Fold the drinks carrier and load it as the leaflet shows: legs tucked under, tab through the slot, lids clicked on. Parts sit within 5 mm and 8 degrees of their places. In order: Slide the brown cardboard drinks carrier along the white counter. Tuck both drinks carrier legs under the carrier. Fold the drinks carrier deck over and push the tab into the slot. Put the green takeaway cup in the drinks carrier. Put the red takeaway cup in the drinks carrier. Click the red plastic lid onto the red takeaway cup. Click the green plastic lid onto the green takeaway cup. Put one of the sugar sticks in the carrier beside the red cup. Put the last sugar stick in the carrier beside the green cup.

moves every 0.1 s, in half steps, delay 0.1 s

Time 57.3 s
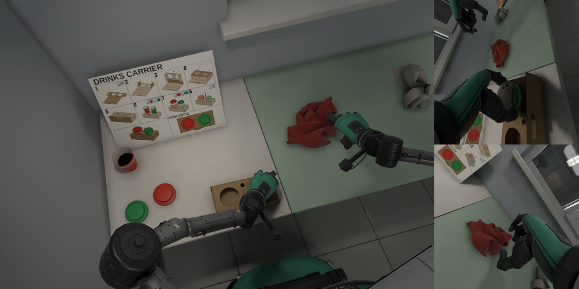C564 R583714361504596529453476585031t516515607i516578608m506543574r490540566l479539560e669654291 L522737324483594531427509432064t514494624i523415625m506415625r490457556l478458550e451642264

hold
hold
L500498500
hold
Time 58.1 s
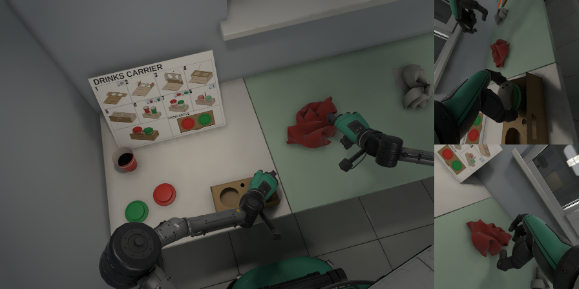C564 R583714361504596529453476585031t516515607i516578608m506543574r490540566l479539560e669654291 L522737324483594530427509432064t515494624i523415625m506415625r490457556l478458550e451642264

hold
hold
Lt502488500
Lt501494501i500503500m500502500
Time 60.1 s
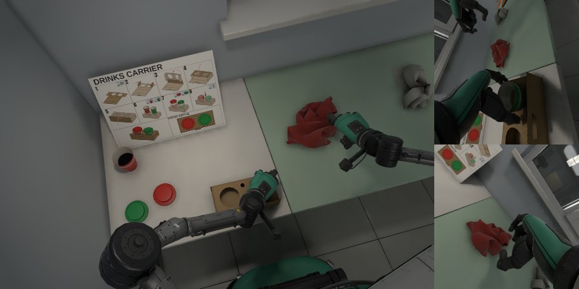C564 R582714361504596529453476585031t516515607i516578608m506543574r490540566l479539560e669654291 L522737324483594530427509432088t515505624i523402625m506402626r490460566l479461559e451642264

L500460500
L488450503500496500500
L465450510500494500500
L435464517500488500500
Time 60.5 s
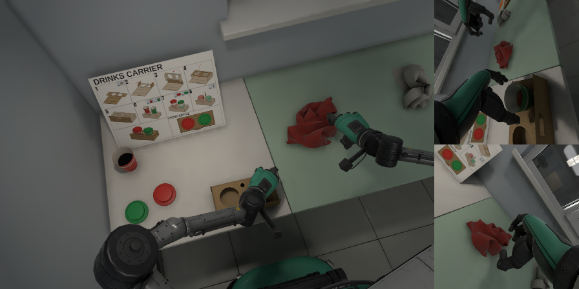C564 R583714361504596529453476585031t516515607i516578608m506543574r490540566l479539560e669654291 L521730325482594531428509431088t515505624i523402625m506402626r490460566l479461559e451636261

L404482525500484502500
L384496530500480502500
L375502533500480502500
L373504535500478502500
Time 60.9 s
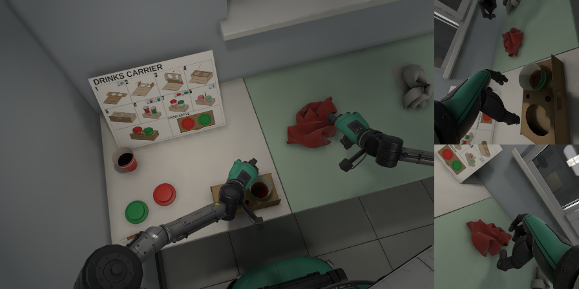C564 R583714361504596529453476585031t516515607i516578608m506543574r490540566l479539560e669654291 L503725329479593529436509424088t515505624i523402625m506402626r490460566l479461559e446631252

L375504533500478502500
L375504533500478502500
L373502533500478502500
L373502533500478502500
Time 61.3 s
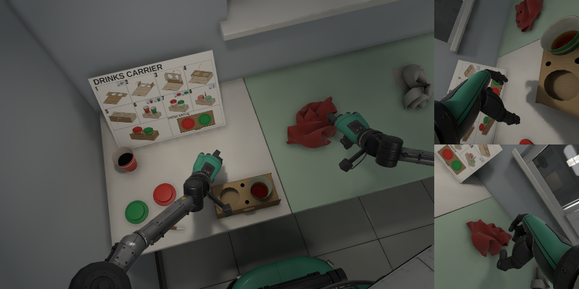C564 R583714361504596529453476585031t516515607i516578608m506543574r490540566l479539560e669654291 L476726337474593525448508415088t515505624i523402625m506402626r490460566l479461559e443631246

L373502533500480502500
L373504533500480502500
L373504535502478502500
L373504533502478502500
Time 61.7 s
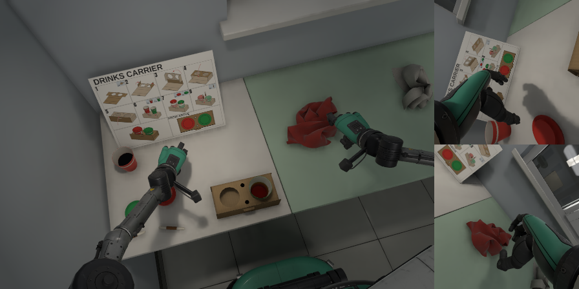C564 R582714361504596529453476585031t516515607i516578608m506543574r490540566l479539560e669654291 L449726344470593521462508408088t515505624i523402625m506402626r490460566l479461559e445629248

L374504531500478502500
L373504533500478502500
L377502534502478502500e530534558
L398500529502482502500e511548539
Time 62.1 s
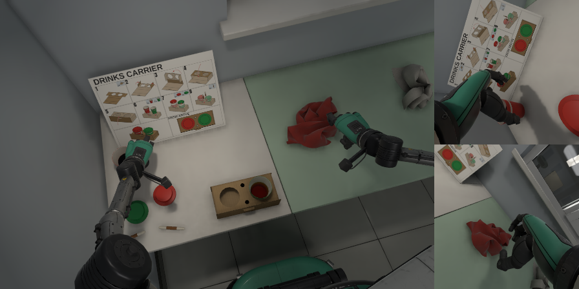C564 R582714361504596529453476585031t516515607i516578608m506543574r490540566l479539560e668654291 L422727351467593516477508403088t515505624i523402625m506402626r490460566l479461559e451631258

L427502519500488502500e499544520
L457502509500492502500e497532508
L482502503
hold
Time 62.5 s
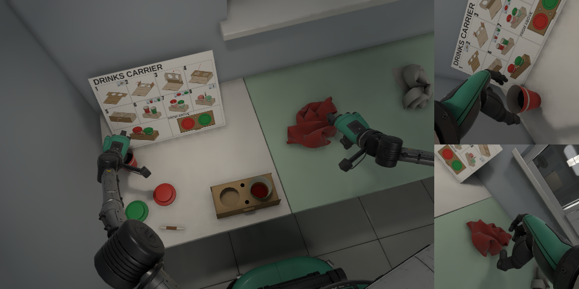C564 R582715361504596528453477585031t516515607i516578608m506543574r490540566l479539560e669655291 L405728355465593513486508401088t515505624i523402625m506402626r490460566l479461559e453639264

hold
hold
hold
hold
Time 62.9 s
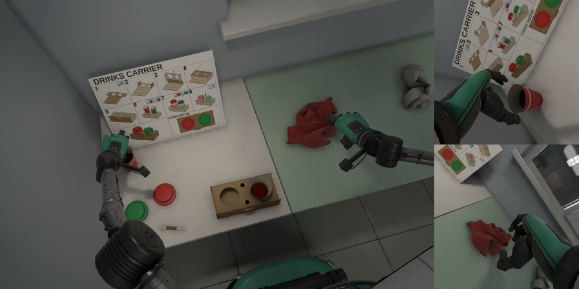C564 R583714361504596529453476585031t516515607i516578608m506543574r490540566l479539560e668654291 L405727355464593513486509401088t515505624i523402625m506402626r490460566l479461559e452640264

hold
hold
L500502500i500499500m500499500
L500512500t500502500i500498500m500498500
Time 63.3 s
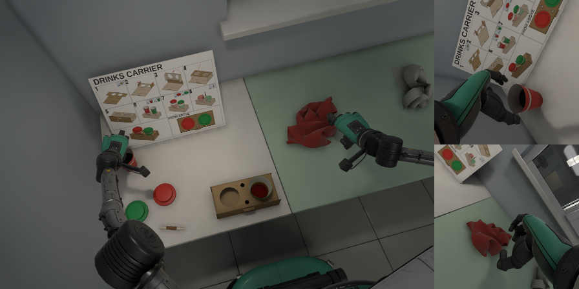C564 R582714361504596529453476585031t516515607i516578608m506543574r490540566l479539560e668654291 L405727355464593513486509401088t515505624i523402625m506402626r490460566l479461559e452640264

L500524500
L500534500
L500536498502500502500e500524506
L500524496
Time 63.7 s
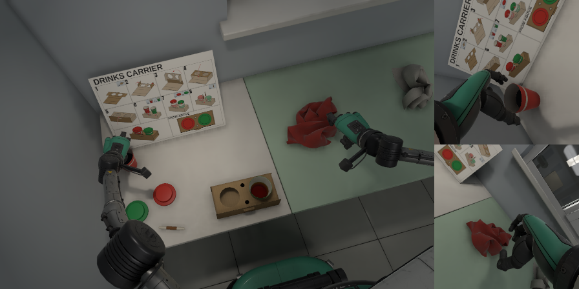C564 R583714361504596529453476585031t516515607i516578608m506543574r490540566l479539560e668654291 L405732355464593513486508401092t515507624i523400625m506400626r490460566l479461559e452643265

hold
hold
L502498500
hold
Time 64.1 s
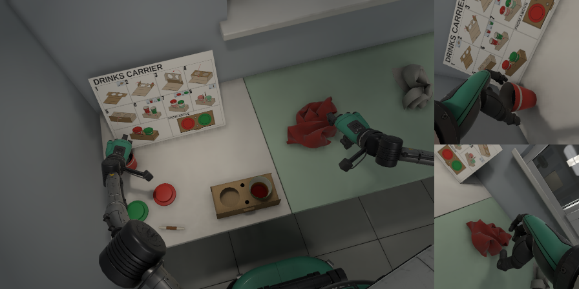C564 R582714361504596529453476585031t516515607i516578608m506543574r490540566l479539560e669654291 L405735355464592514486509401092t515507624i523400625m506400626r490460566l479461559e452645265

hold
L500498500
R500496500 L500496500
Re504512498 Le500496500
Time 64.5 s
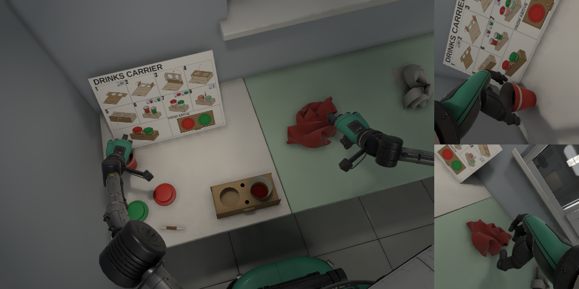C564 R582714361504596529453476585031t516515607i516578608m506543574r490540566l479539560e669654291 L405735355464592514486509401092t515507624i523400625m506400626r490460566l479461559e452645265

R500498500e506522498 Le498498500
R500504498e504524500 L500504498e496502500
R500498500e502512500 L500498502e498500500
Le498502502
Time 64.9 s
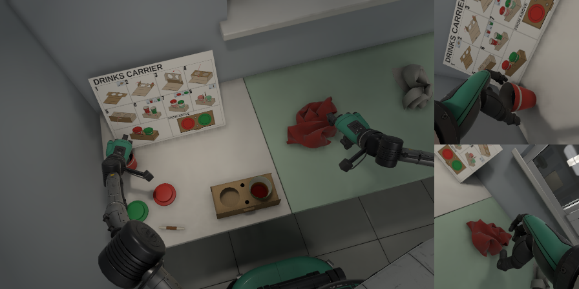C564 R582715361504596529453476585031t516515607i516578608m506543574r490540566l479539560e669658291 L405735355464592514486509401092t515507624i523400625m506400626r490460566l479461559e452645265

hold
hold
hold
hold
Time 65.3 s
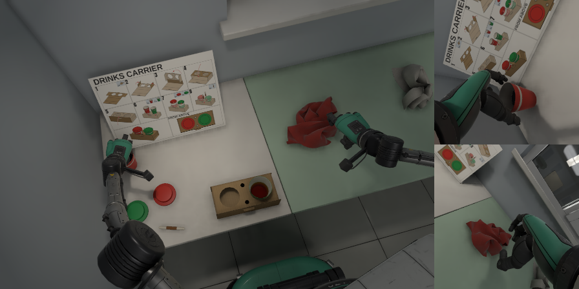C564 R583714361504596529453476585031t516515607i516578608m506543574r490540566l479539560e670658291 L405735355464592514486509401092t515507624i523400625m506400626r490460566l479461559e451645265

L498504500
L498506500498500498500
L498508500
L500508502
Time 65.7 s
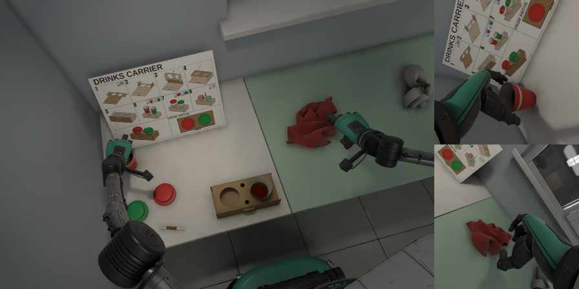C564 R583714361504596529453476585031t516515607i516578608m506543574r490540566l479539560e670658291 L405735355464592513486509401092t515507624i523400625m506400626r490460566l479461559e452645266

L500504502
hold
hold
Lt500497500i500503500m500502500
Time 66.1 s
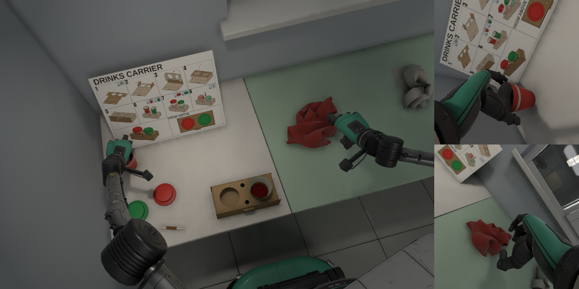C564 R583714361504596529453476585031t516515607i516578608m506543574r490540566l479539560e670658291 L405736356464593513486509401092t515507624i523400625m506400626r490460566l479461559e452647266

Lt500491500i500508500m500508500
Lt500488500i500511500m500511500
Lt500488500i500511500m500511500
Lt500499500i501500500m500501500
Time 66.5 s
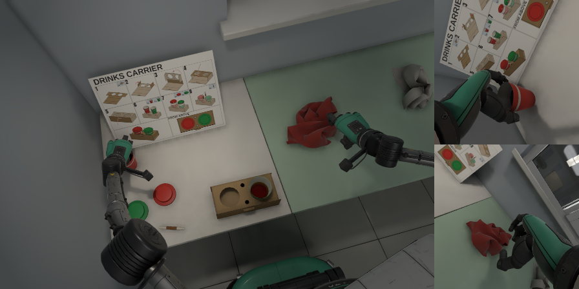C564 R583714361504596529453476585031t516515607i516578608m506543574r490540566l479539560e670658291 L405737356464593513486509401076t515498624i523408626m506407626r490460566l479461559e452647266

Lt500496500i500501500m500501499r500500499l500500499
Lt501491500i500502500m500502499r500500497l500500497
Lt501487500i499506500m500506499l501500497
Lr500500497
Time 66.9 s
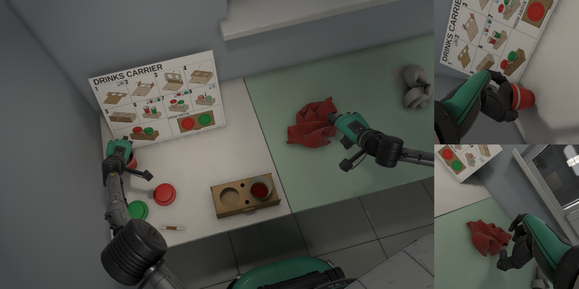C564 R583714361504596529453476585031t516515607i516578608m506543574r490540566l479539560e670658291 L405737355464593513486508401067t515493624i524412626m506411625r490460565l478461558e452647266

Lt500489500i500507500m500507500r500500497l501499498
Ll500500498
Lm500507500r500500497l500500498
Ll500500498
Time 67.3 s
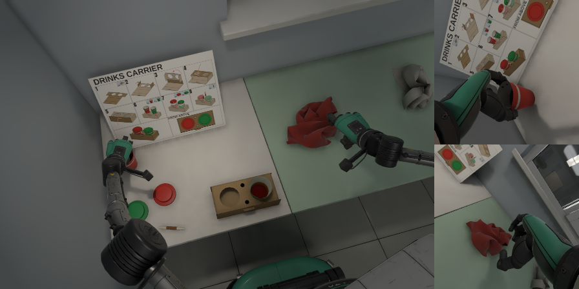C564 R583714361504596529453476585031t516515607i516578608m506543574r490540566l479539560e670658291 L405737356464593513486508401065t515492625i524413625m506412625r490460561l479460555e452647266

Lr500499497l500499498
hold
hold
L500496498r500499498l500499498
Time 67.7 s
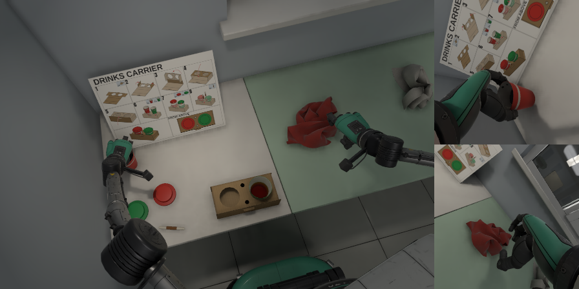C564 R583714361504596529453476585031t516515607i516578608m506543574r490540566l479539560e670658291 L405737356464593513486508401065t515493625i524413626m506412625r490459558l479459553e452647266

L500490498
L502482498
L508476499500502500500r499498499
L523472494500504500500
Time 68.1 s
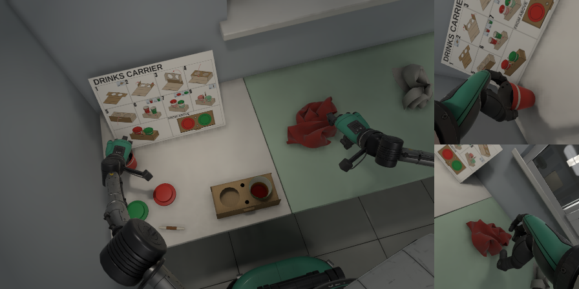C564 R582714361504596529453476585031t516515607i516578608m506543574r490540566l479539560e670658291 L405735355464593513486508401065t515493625i524413626m506412625r490458556l478458551e452645266

L537468487500508500500
L552468478500510500500
L566468471500514500500
L578468469500518498500
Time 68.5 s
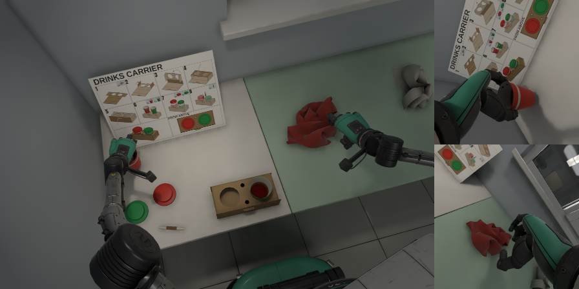C564 R583714361504596529453476585031t516515607i516578608m506543574r490540566l479539560e670658291 L412729353465592515482508402065t515493625i524413626m506412625r490457556l478458551e451637261

L582470468500518498500
L583474466500518500500
L583476466498518500500
L585480466498518498500
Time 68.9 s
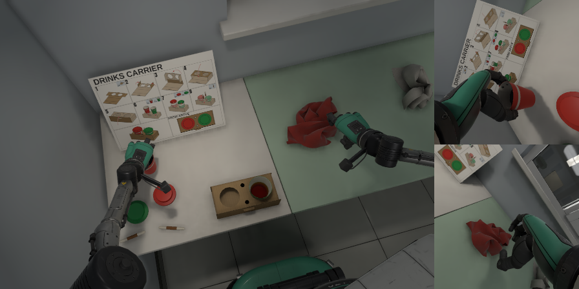C564 R583714361504596529453476585031t516515607i516578608m506543574r490540566l479539560e670658291 L428723346466592520469509405065t515493625i524413626m506412625r490457556l478458551e448628250

L585486466498518498500
L585492466500520498500
L585494464500520500500
L585496464500518500500
